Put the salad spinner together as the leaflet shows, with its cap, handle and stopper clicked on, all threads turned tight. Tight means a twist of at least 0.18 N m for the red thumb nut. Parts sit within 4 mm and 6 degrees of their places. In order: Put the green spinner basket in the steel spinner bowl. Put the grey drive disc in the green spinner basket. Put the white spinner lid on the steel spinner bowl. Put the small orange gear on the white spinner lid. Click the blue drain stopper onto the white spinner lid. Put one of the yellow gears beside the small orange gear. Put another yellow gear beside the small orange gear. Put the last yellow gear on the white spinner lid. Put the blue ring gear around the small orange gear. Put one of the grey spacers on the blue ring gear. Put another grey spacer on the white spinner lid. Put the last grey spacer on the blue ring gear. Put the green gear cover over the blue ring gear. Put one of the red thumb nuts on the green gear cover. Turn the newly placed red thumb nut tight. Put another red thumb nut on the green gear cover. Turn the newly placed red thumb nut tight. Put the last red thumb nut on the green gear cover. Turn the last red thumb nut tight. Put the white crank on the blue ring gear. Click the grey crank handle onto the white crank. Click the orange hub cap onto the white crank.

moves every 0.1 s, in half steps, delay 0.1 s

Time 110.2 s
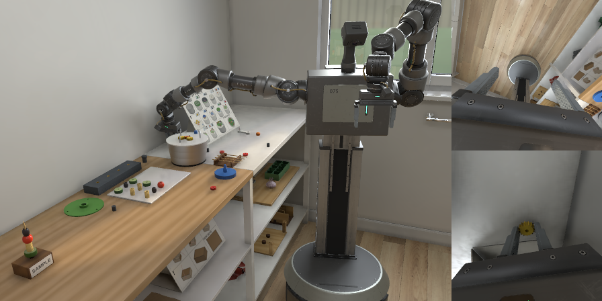C520 R422673775508598519408499539031e480577738 L629610604500600500402500518110e681517645

R525400459500494500500
R536410439501492498500
R543418427499492497500e540398469
R547424423499492497500
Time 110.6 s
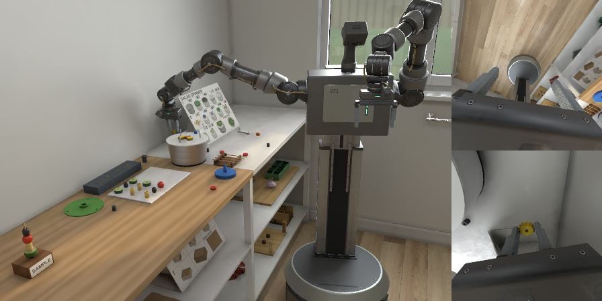C520 R428654767507598520406499535031e486557732 L629610604500600500402500518110e681517645

R547426423498492499500
R552438418500492500500
R555452411500492500500
R560470404498492499500
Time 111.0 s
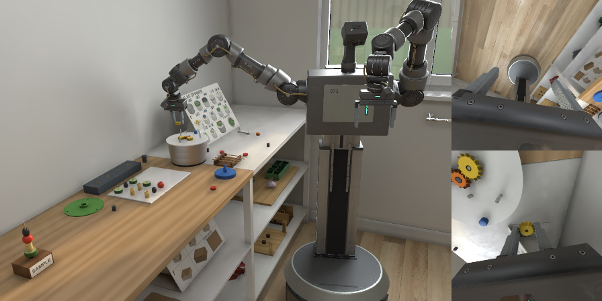C520 R437641751505598521404499529031e495540725 L629610604500600500402500518110e681517645

R558486403498494499500
R552514418499494497500
R539538436
R522552464498496499500
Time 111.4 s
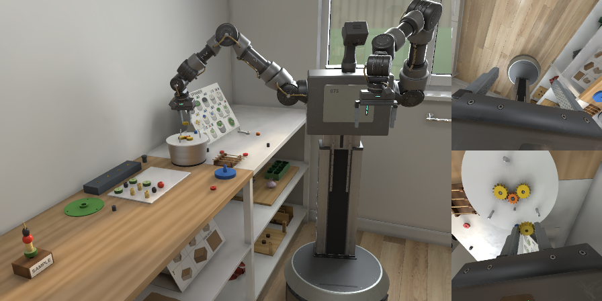C520 R448640734505598521403500525031e500534720 L629610604500600500402500518110e681517645

R506550485
R501532498
R500514500
hold
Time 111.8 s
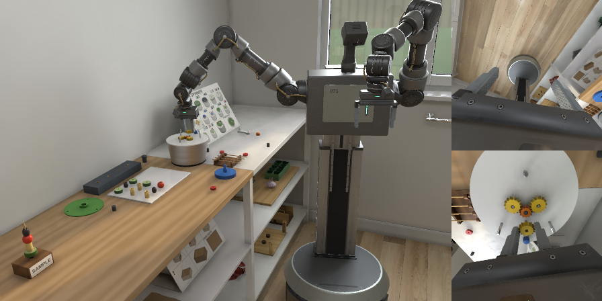C520 R450648731505598520403500523031e498537721 L629610604500600500402500518110e681517645

hold
hold
hold
hold
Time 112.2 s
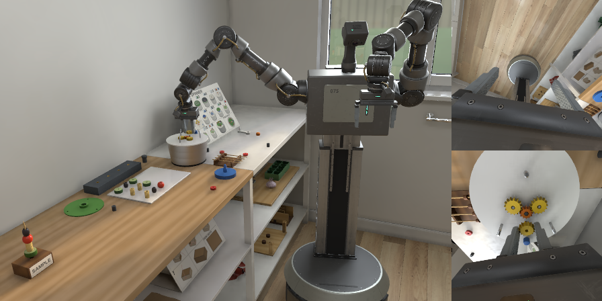C520 R450648731505598520403500523031e498537720 L629610604500600500402500518110e681517645

R502502501
R502506501500502500500
R502510501
R500512500
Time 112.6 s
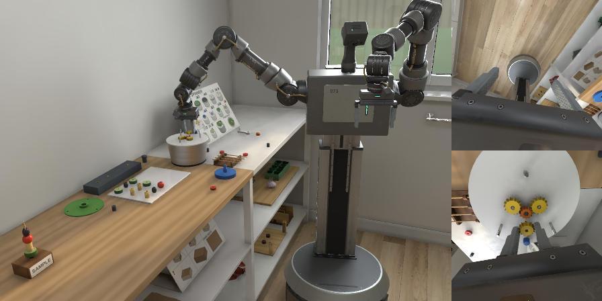C520 R450649731505598520403500524031e497538721 L629610604500600500402500518110e681517645

R500512500
R500512500
R500512500
R500512500
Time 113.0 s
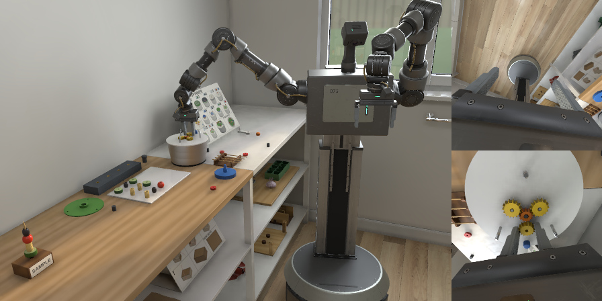C520 R450652731505598520403500524031e496539721 L629610604500600500402500518110e681517645

R500510500
hold
hold
R500504500500500500511
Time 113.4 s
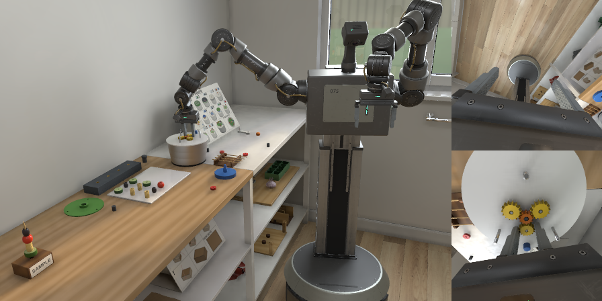C520 R450653731505598520403500524031e495540721 L629610604500600500402500518110e681517645

hold
hold
hold
R500500500
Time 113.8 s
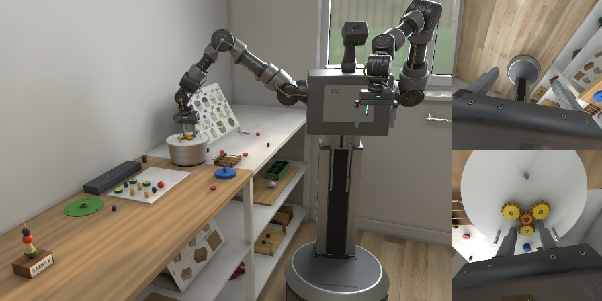C520 R450653731505598520403500524042e495540721 L629610604500600500402500518110e681517645

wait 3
R500480500
R500458500
R503424499
R509408491497500501495
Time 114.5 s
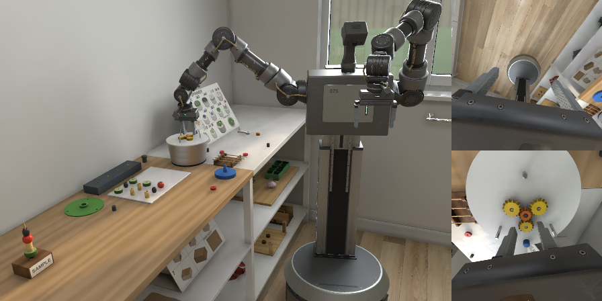C520 R450646731505598520403500524042e499536720 L629610604500600500402500518110e681517645

R530424461495500502500
R554462428493500501490
R570498406491500500500e534472506
R572518401491500500500e516492533
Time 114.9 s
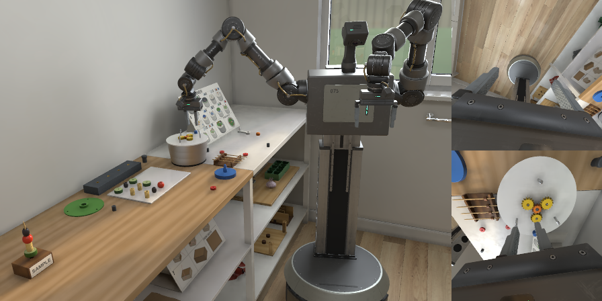C520 R459637719504599516403500524032e508527720 L629610604500600500402500518110e681517645

R572528401490502502500e495514555
R571534403490502502500e475532561
R569544408490500502500e455554552
R568554410491500500500e443562530
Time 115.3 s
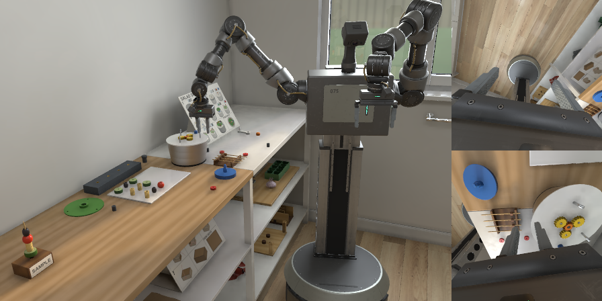C520 R473643701502600510403499525032e504532730 L629610604500600500402500518110e681517645

R566562411491500500500e445558495
R564564410491500500500
R562562414490500502500
R562556420490500502500
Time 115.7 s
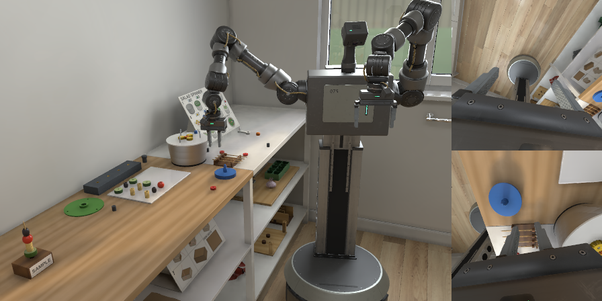C520 R485655683501600504403500525032e494543726 L629610604500600500402500518110e681517645

R549546439
R532536457496500500500
R516520479
hold
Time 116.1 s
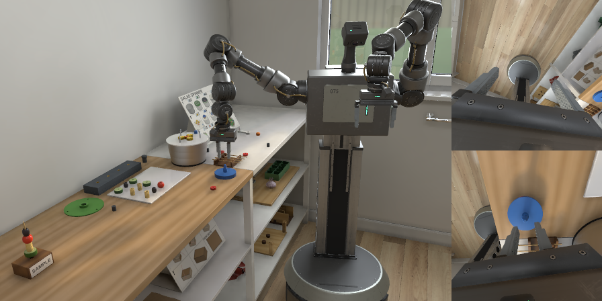C520 R492663674500600501403500525032e488549718 L629610604500600500402500518110e681517645

hold
hold
hold
R499514497499504502500
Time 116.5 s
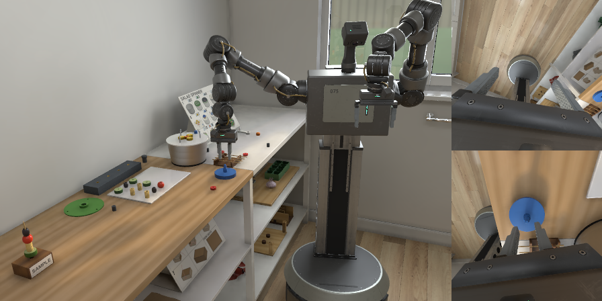C520 R493663674500600501403500525032e488549718 L629610604500600500402500518110e681517645

R497532497499508502500
R498552499500508500500
R498562499500506500500
R500560500
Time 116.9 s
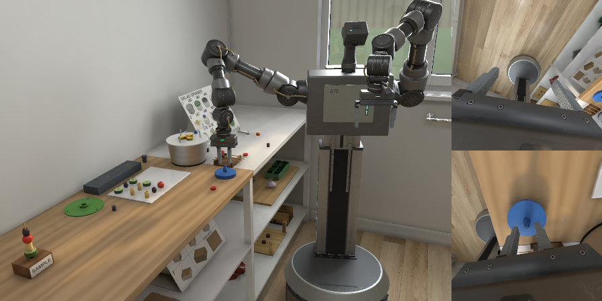C520 R492671674500600500404500529032e484557715 L629610604500600500402500518110e681517645

R500546500
R502524501
hold
hold
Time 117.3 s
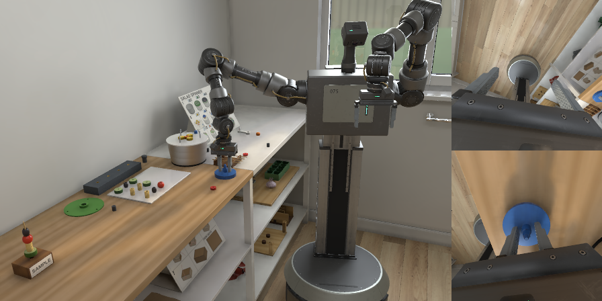C520 R492678674500600500405500530032e481562714 L629610604500600500402500518110e681517645

R500498500500500500468
hold
hold
hold
